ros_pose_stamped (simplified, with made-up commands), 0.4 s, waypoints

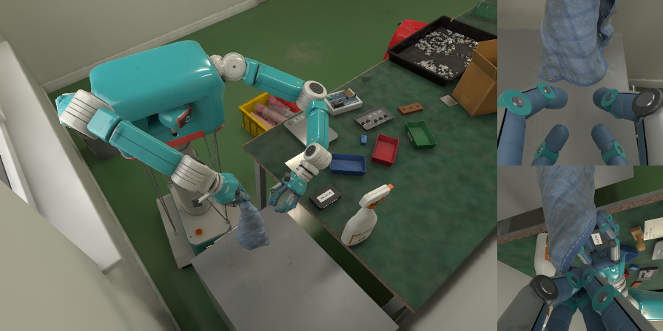R 536 104 989, 4 57 -82, -61 67 43, 0, tips 0 -3 124, 6 0 128, 0 4 127, -8 0 128. L 522 218 833, 21 -80 -56, -57 -57 60, 32, tips 0 23 123, 22 0 123, 0 -23 123, -23 0 123. Camera 1002 -49 1756, -58 22 -79, 41 91 -5
right_pose: {position: {x: 0.5357, y: 0.1035, z: 0.9892}, orientation: {x: -0.301, y: 0.905, z: 0.276, w: 0.116}}
right_gripper: {position: 0.0000}
right_thumb: {thumb_x: 0.0000, thumb_y: -0.0032, thumb_z: 0.1239}
right_index: {index_x: 0.0058, index_y: 0.0000, index_z: 0.1276}
right_middle: {middle_x: 0.0000, middle_y: 0.0039, middle_z: 0.1270}
right_ring: {ring_x: -0.0076, ring_y: 0.0000, ring_z: 0.1281}
left_pose: {position: {x: 0.5220, y: 0.2180, z: 0.8333}, orientation: {x: 0.856, y: -0.224, z: 0.227, w: 0.408}}
left_gripper: {position: 0.0321}
left_thumb: {thumb_x: 0.0000, thumb_y: 0.0228, thumb_z: 0.1232}
left_index: {index_x: 0.0224, index_y: 0.0000, index_z: 0.1232}
left_middle: {middle_x: 0.0000, middle_y: -0.0227, middle_z: 0.1229}
left_ring: {ring_x: -0.0225, ring_y: 0.0000, ring_z: 0.1234}

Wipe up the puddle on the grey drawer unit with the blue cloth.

right_pose: {position: {x: 0.5353, y: 0.1043, z: 0.9893}, orientation: {x: -0.020, y: 0.954, z: 0.298, w: 0.032}}
right_thumb: {thumb_x: 0.0000, thumb_y: 0.0266, thumb_z: 0.0990}
right_index: {index_x: -0.0409, index_y: 0.0000, index_z: 0.0828}
right_middle: {middle_x: 0.0000, middle_y: -0.0428, middle_z: 0.0835}
right_ring: {ring_x: 0.0402, ring_y: 0.0000, ring_z: 0.0824}
left_pose: {position: {x: 0.5219, y: 0.2181, z: 0.8330}, orientation: {x: 0.856, y: -0.224, z: 0.227, w: 0.408}}
left_gripper: {position: 0.0320}
left_thumb: {thumb_x: 0.0000, thumb_y: 0.0229, thumb_z: 0.1232}
left_index: {index_x: 0.0228, index_y: 0.0000, index_z: 0.1233}
left_middle: {middle_x: 0.0000, middle_y: -0.0221, middle_z: 0.1234}
left_ring: {ring_x: -0.0229, ring_y: 0.0000, ring_z: 0.1235}
